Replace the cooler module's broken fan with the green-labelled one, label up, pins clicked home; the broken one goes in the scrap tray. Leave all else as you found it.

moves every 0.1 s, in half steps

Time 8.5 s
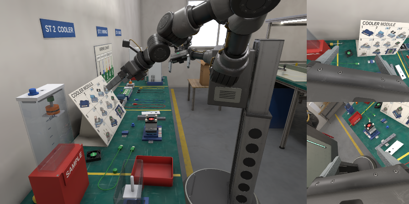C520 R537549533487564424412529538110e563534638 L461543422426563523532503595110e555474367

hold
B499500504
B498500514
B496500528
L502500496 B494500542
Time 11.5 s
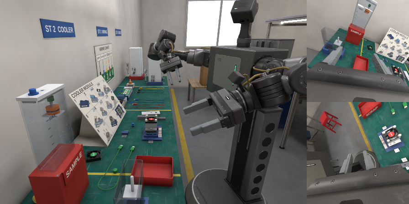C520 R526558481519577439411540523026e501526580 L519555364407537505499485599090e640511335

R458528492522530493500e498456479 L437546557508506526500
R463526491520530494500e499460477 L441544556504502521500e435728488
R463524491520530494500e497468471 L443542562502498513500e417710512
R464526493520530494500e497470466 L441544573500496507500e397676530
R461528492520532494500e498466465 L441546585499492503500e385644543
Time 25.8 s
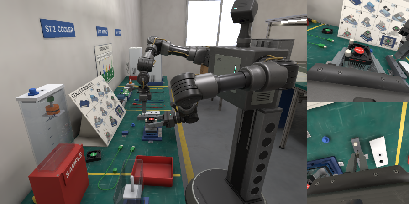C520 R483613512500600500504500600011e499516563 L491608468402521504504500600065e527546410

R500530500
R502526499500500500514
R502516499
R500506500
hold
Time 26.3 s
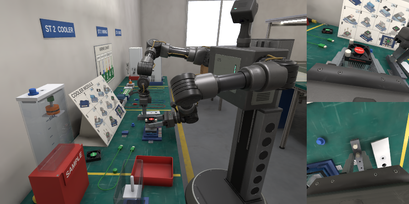C520 R483618512500600500504500600025e498519563 L491608468402521504504500600065e527546410

hold
hold
R500484500
R502466499
R501434497
R501410490e516436502
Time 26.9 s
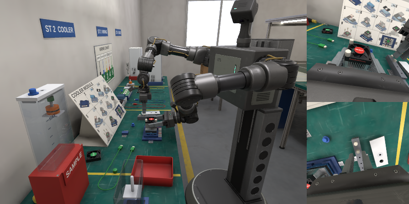C520 R483609512500600500504500600025e499515563 L491608468402521504504500600065e527546410

R503410462e514436474
R509430427e508454440
R511458401e503474414
R510476390e503488400
R512486388e505498396
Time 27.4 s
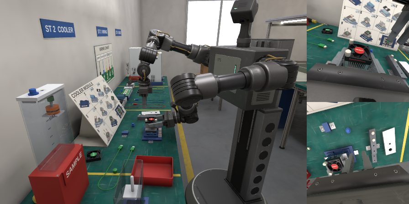C520 R485596491500600500504500600025e501505549 L491608468402521504504500600065e527546410

R513488386e511500394
R513490386e517502392
R512496388e523506393
R510512404
R508526425
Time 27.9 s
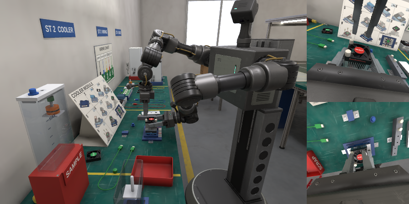C520 R487596465500600501504499600025e506506522 L491608468402521504504500600065e527546410

R505538458
R502538484498500501500
R500526500
hold
hold
R500500500500500500476
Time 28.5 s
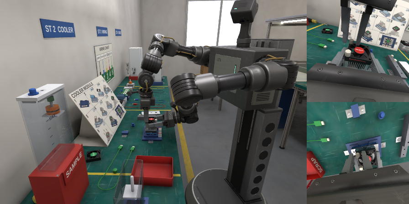C520 R488602462500600500504500600025e506512517 L491608468402521504504500600065e527546410

R500500500
hold
hold
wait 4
R500490500
R500478500
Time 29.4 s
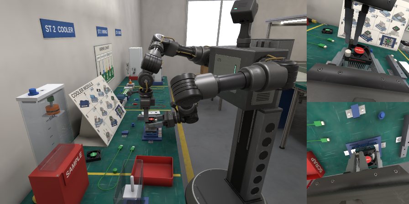C520 R488602462500600500504500600011e506512517 L491608468402521504504500600065e527546410

R500462500
R502448503
R502446525
R503458551
R501480581
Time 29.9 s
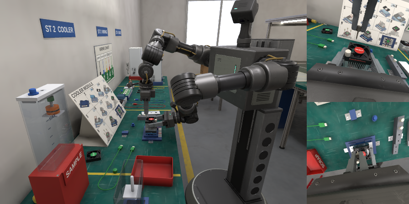C520 R488592466500600500504500600011e506505522 L491608468402521504504500600065e527545410

R503502602
R505516612e480496610
R506520614
R505526612
R505534608
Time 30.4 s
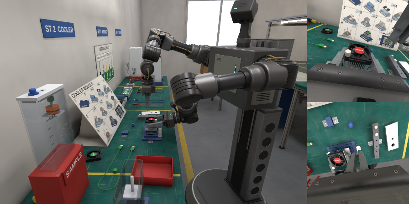C520 R489595493500600500504500600011e502504549 L491608468402521504504500600065e527545410

R504548603
R503556592
R502562561
R503556529e494532516
R503536508
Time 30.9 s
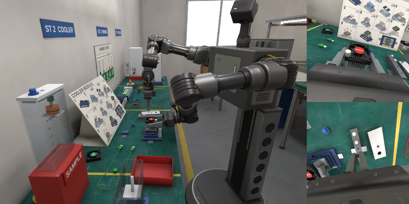C520 R489608512500600500504500600011e500513565 L491608468402521504504500600065e527546410

R500512500
hold
hold
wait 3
R501498497
hold
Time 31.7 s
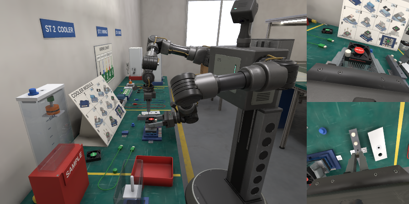C520 R489610511500600500504500600011e500513565 L491608468402521504504500600065e527546410

hold
hold
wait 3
R501510502
R501518502
R501526502
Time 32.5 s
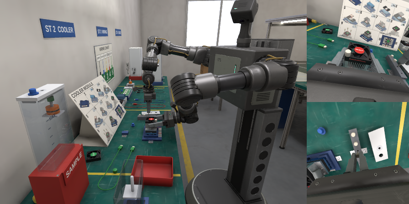C520 R490612512500600500504500600011e499515565 L491608468402521504504500600065e527546410

R500530500
R500530500
R500526500500500500514
R501516502
hold
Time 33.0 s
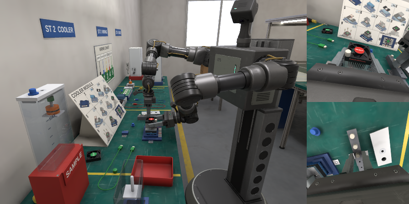C520 R490618512500600500504500600025e498519564 L491608468402521504504500600065e527546410

hold
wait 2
R499484498
R501466497
R501432497
R503408491
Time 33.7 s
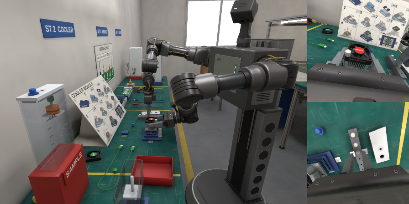C520 R490612511500600500504500600025e499515565 L491608468402521504504500600065e527546410

R508410461e514436474
R516432427e508450437
R520458400e503468411
R524476388
R525486387
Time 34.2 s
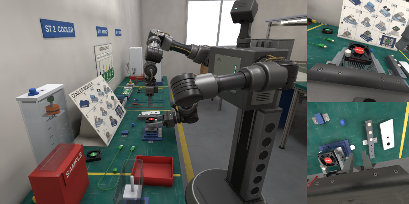C520 R493596494500600500504500600025e501505550 L491608468402521504504500600065e527546410

R525488387
R524490385
R525496387
R521510402
R517526424498500501500
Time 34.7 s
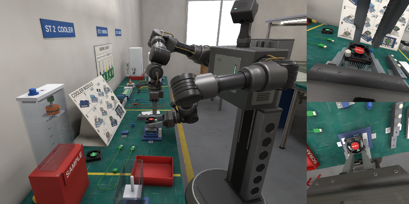C520 R499595468500600501504499600025e505506523 L491608468402521504504500600065e527546410

R508538458e507522457
R503538486
R500524500
hold
hold
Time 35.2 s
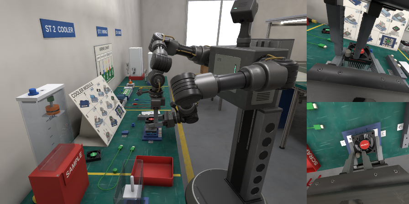C520 R500602461500600500504500600025e506510518 L491608468402521504504500600065e527545410

R500500500500500500476
hold
hold
hold
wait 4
R502490499
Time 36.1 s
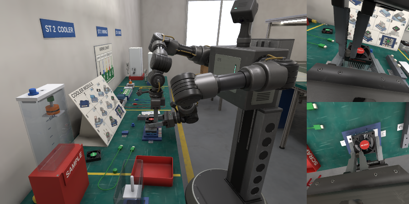C520 R500602461500600500504500600011e506510518 L491608468402521504504500600065e527545410

R502480499
R502472499
R502468499
R502468499
R501472502
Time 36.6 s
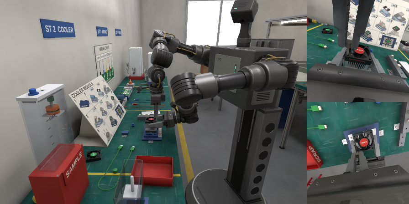C520 R500596461500600500504500600011e507507518 L491608468402521504504500600065e527545410

R499468513
R499464527
R496476555
R493496584
R490512600
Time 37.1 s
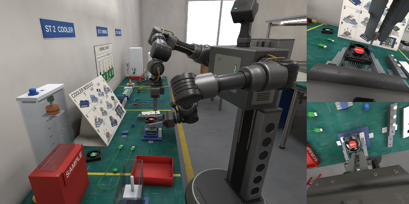C520 R499591473500600500504500600011e505502529 L491608468402521504504500600065e527545410

R491516602
R493518601e487504593
R493520601e492506592
R493528598e493514591
R493536594e495522585
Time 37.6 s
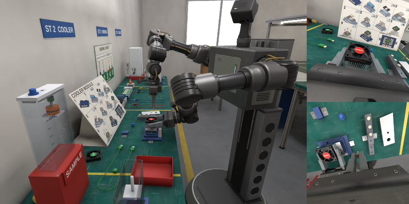C520 R497597498500600500504500600011e501504553 L491608468402521504504500600065e527546410

R495548585e495530575
R494554574
R498556547
R498550523
R501530504
